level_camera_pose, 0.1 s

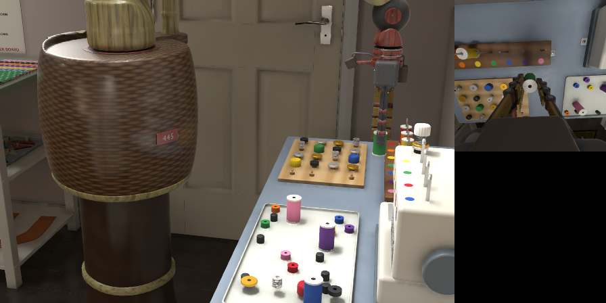R 360 457 1391, 0 100 -1, -23 -1 -97, 29. Base. Camera 608, 0 34 94, 100 1 0
R590614598500600499477499403029 B500500500

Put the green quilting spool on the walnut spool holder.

R600612609500600500477500403026
